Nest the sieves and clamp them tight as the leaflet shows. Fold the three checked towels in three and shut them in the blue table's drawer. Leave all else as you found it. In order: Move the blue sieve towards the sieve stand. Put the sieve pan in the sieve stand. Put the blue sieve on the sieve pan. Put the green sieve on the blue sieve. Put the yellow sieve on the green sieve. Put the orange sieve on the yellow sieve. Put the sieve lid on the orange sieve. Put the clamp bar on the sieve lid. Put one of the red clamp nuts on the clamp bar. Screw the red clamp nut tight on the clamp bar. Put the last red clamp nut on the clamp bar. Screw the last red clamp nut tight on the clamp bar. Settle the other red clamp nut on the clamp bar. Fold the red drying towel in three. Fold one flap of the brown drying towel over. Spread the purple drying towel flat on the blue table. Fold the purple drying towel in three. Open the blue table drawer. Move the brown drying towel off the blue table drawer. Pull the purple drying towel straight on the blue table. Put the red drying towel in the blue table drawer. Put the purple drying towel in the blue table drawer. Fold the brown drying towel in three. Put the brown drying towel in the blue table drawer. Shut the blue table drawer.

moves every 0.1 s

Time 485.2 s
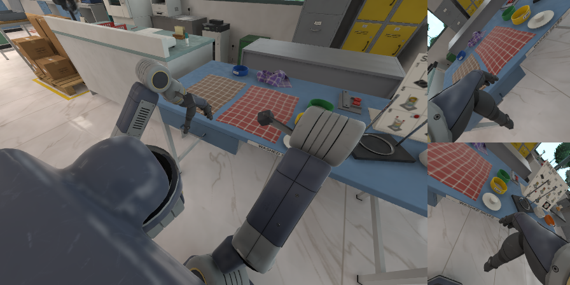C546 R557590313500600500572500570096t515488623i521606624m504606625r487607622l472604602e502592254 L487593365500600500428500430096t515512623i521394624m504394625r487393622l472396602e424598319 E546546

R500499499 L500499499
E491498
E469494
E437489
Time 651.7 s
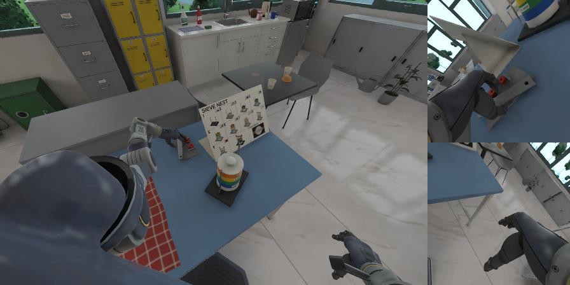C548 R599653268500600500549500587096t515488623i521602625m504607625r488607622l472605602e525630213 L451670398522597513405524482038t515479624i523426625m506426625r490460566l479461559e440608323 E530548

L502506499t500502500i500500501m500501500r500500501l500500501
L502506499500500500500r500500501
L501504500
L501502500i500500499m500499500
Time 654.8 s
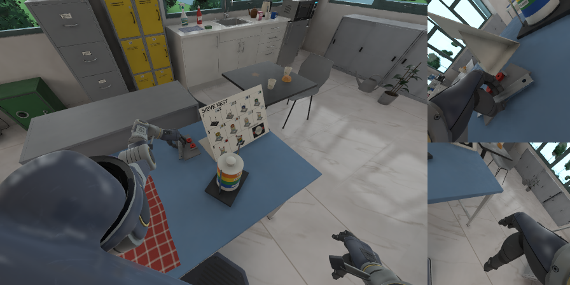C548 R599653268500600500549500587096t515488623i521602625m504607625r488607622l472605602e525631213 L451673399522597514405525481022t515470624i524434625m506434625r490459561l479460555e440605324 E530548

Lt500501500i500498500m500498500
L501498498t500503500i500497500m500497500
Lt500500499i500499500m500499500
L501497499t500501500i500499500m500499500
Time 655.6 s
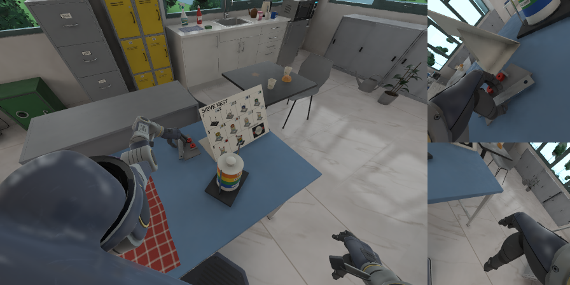C548 R599653268500600500549500587096t515488623i521602625m504607625r488607622l472605602e525631213 L452671399516598510404518480038t515479624i524426625m507427625r490460564l479461557e442607324 E530548

L504493500494499510500r500500502l500500502
L503493501494500510500
L503494501495500508500
L502496500497500505500m500499500
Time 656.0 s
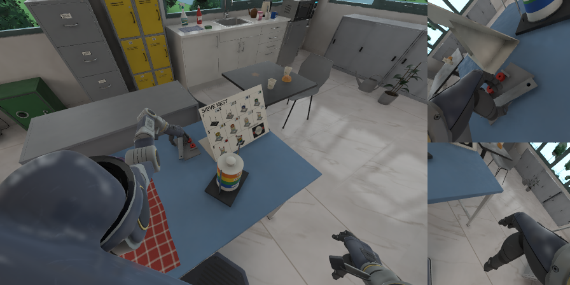C548 R599653268500600500549500587096t515488623i521602625m504607625r488607622l472605602e525630213 L453669400502600501402503479040t515481624i524426625m507426625r490460565l478461559e444606325 E530548

Lr500500501
L500498499500500501500
hold
hold
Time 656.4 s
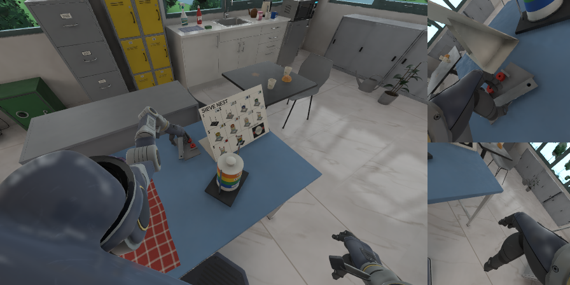C548 R599653268500600500549500587096t515488623i521602625m504607625r488607622l472605602e525630213 L453669400500600500402500479040t515481624i524426625m507425625r490460566l478461559e444606325 E530548

hold
L501500499t500499500m500501500
L501501499t500498500i500501500m500502500
L501502499500501500500t500496500i500502500r500500499
L500503500500502500500t500498500m500502500r499500500
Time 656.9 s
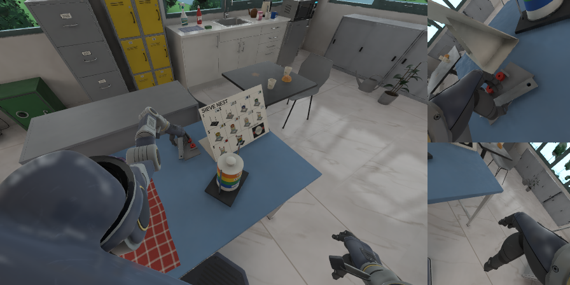C548 R599653268500600500549500587096t515488623i521602625m504607625r488607622l472605602e525630213 L453670400500600500402500479038t515479624i524427625m507427625r490460566l478461559e444605326 E530548

L500504500500502500500t500497500i500502500
L500504500500502500500t499500500i500501500
L501504499
L501504499t500501500
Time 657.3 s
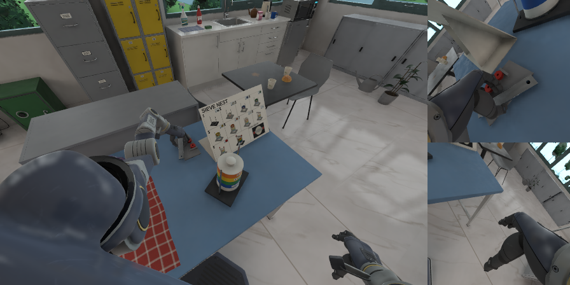C548 R599653268500600500549500587096t515488623i521602625m504607625r488607622l472605602e525630213 L453672401500600500402500482034t515477624i524429625m506428625r490460566l478461559e444601329 E530548

L500504499
L500503499
hold
L501501498
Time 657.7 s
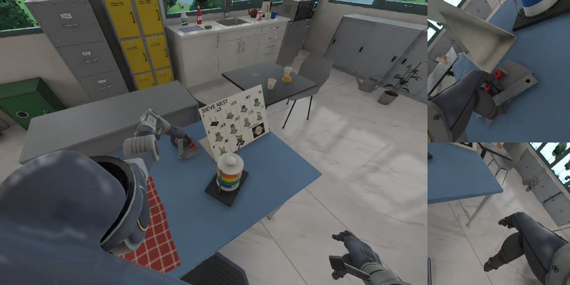C548 R599653268500600500549500587096t515488623i521602625m504607625r488607622l472605602e525630213 L453674401500600500402500482034t515478624i524429625m506428625r490460566l478461559e444599330 E530548

hold
Li500499500
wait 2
Lt500498500i500501500m500501500
Lt501493499i500503500m500503500r500499498l501500499
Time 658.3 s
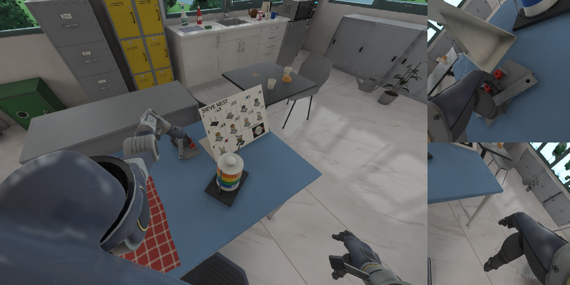C548 R599653268500600500549500587096t515488623i521602625m504607625r488607622l472605602e525631213 L453674401500600500402500482033t515477624i524430625m506429625r490460566l478461559e444599330 E530548

Lt501489498i499505499m500505499r501500497l501500497
Lt501485496i499508498m500507498
Lt500491498i499505499m500504499r500500497l501500497
Lt501489497i500506499m499505498r500500497
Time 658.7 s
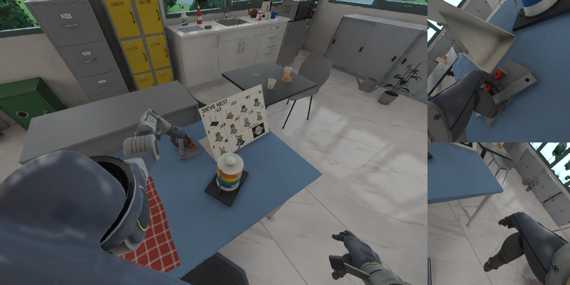C548 R599653268500600500549500587096t515488623i521602625m504607625r488607622l472605602e525630213 L453674401500600500402500482024t516471623i523432625m507432624r490460563l479460556e444599330 E530548

Lr500500497l500500498
Lt501488497i499508499m500507498r500500497l500500498
Ll500500498
Lr500499497l500499498
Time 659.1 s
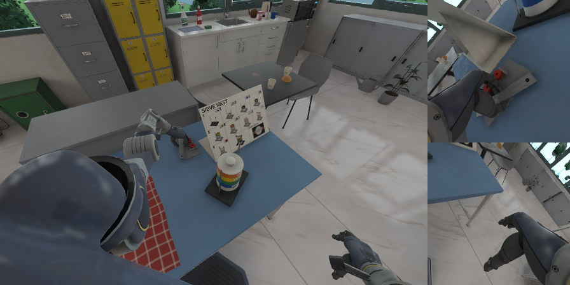C548 R599653268500600500549500587096t515488623i521602625m504607625r488607622l472605602e525630213 L453674401500600500402500482023t516471623i523432625m507432624r491460559l479460553e444599330 E530548

Lt501487496i499509498m499507498l500499498
hold
Lt501486496r499499499l500499499
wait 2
L499500498m500507498r500498499
L499499498
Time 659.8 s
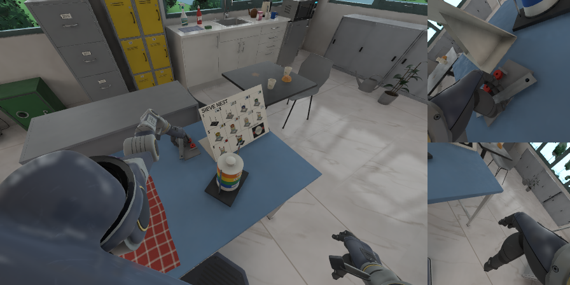C548 R599653268500600500549500587096t515488623i521602625m504607625r488607622l472605602e525630213 L453674401500600500402500482023t515471623i523433625m506433625r490458556l478459551e444599330 E530548

L500496498
L500493498
L500491498
L501491498t501488497i500507498m500506498
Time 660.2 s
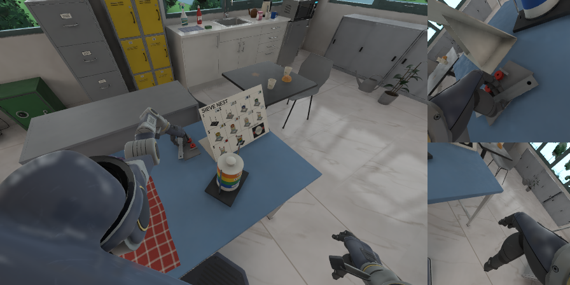C548 R599653268500600500549500587096t515488623i521602625m504607625r488607622l472605602e525630213 L453672401500600500402500482017t515467623i523436625m506435624r490457556l478459551e444601329 E530548

L502490499
L504491500500498500500
L507493501500494500500t502486496i499506499m500506499
L511494502500492500500
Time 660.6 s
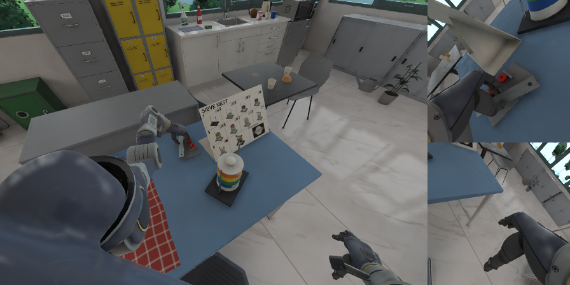C548 R599653268500600500549500587096t515488623i521602625m504607625r488607622l472605602e525630213 L455668401500600499403500476016t515467623i524437625m507436624r490457556l478459551e445605327 E530548

L514495503501490500500t503485495
L515497503501488500500
L516498503500486500500t503487496
L517498504500486500500t503488497
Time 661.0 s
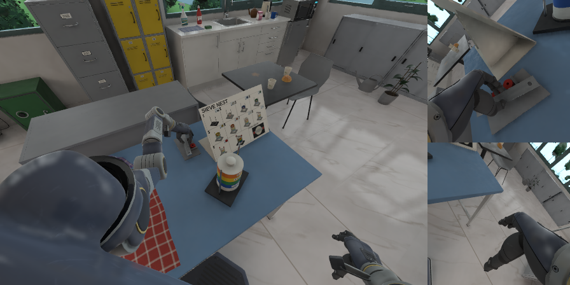C548 R599653268500600500549500587096t515488623i521602625m504607625r488607622l472605602e525630213 L461668404500600500409500458016t515468624i523437625m507436625r490457556l478459551e449612322 E530548

L516498504500488500500t502489497i499505499m499505499
L513498503500490500500t502490497m499504499
L509498502501493500500t502491497i500503499m500503499
L505498500501496500500t502493498i500502499m500502499
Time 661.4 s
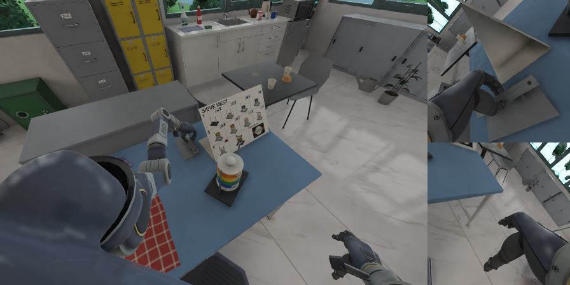C548 R599653268500600500549500587096t515488623i521602625m504607625r488607622l472605602e525630213 L466667405500600500415500447016t516468624i523437625m506437625r490457556l478459551e453615319 E530548

Lt501495499m500501500r500500501
L501499499l500500501
L501499499500500500500t501493498
Lt499495499i500504500m500503499
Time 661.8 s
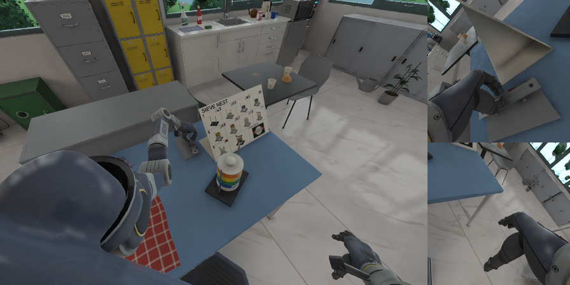C548 R599653268500600500549500587096t515488623i521602625m504607625r488607622l472605602e525630213 L467667405500600500416500446010t517463623i523439624m506438625r490457557l478458552e453616318 E530548

Lt498505501i500499501m500500501r500503509l501502507
Lt498508502i500497501m500498501
Lr500501506
Lt500505500i500496500m500496499r500500502
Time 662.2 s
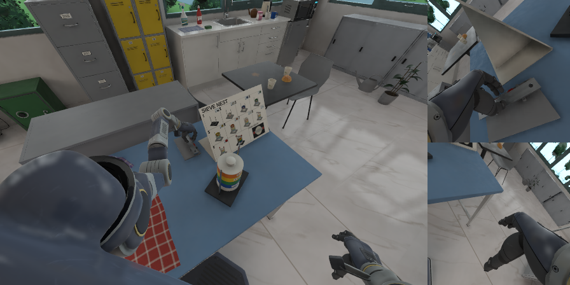C548 R599653268500600500549500587096t515488623i521602625m504607625r488607622l472605602e525630213 L467667405500600500416500446019t515470624i523437625m506436626r490460565l479461559e453616318 E530548

Lt500504500i500497500m500497500l500500501
Lm500498500
L500499499
Lt500503500i500496500m500496500
Lt500504500
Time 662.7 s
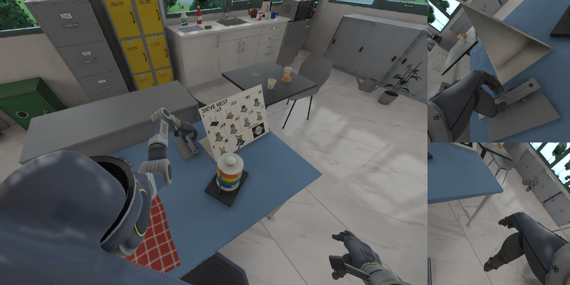C548 R599653268500600500549500587096t515488623i521602625m504607625r488607622l472605602e525630213 L467667405500600500416500446026t515474624i523433625m506433625r490460566l479461559e453616319 E530548

hold
Li500498500
Lt501503500i500496500m500497500
Lm500497500
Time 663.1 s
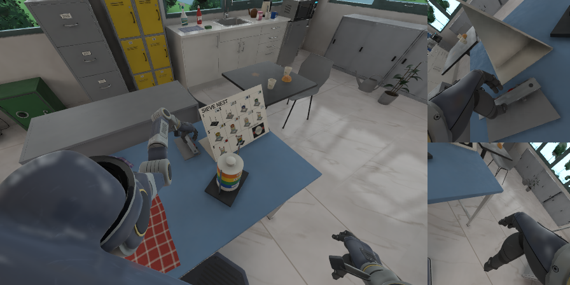C548 R599653268500600500549500587096t515488623i521602625m504607625r488607622l472605602e525630213 L467667405500600500416500446035t515478624i523428625m506428625r490460566l479461559e453616319 E530548

hold
hold
Lt500502500i500499500m500499500
hold
Lm500499500
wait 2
L500498498
L499498498
